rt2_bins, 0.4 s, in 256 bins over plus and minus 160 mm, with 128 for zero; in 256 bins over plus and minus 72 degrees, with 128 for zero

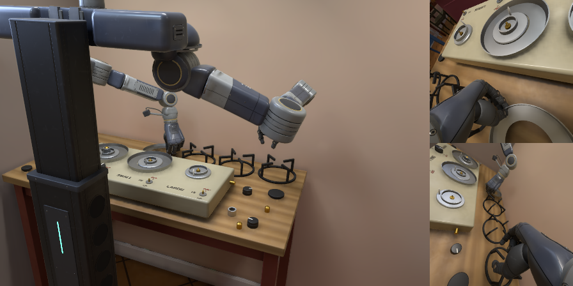R 439 -401 184, 0 -1 -100, 51 86 0, 23, tips 15 21 124, 15 73 125, 6 43 74, -10 40 66, -22 39 60. L 501 44 37, 22 26 -94, 61 72 34, 0, tips 15 -39 124, 23 -51 125, 7 -51 125, -10 -40 63, -21 -40 57. Base. Camera -706 -613 637, 87 32 -37, 36 -93 3

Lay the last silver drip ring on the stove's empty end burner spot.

0 128 128 128 128 128 128 195 128 128 128 128 128 128 128 128 128 128 128 128 128 128 128 126 126 157 134 123 129 255 128 128 128 128 128 128 128 128 128 128 128 126 128 128 126 128 128 128
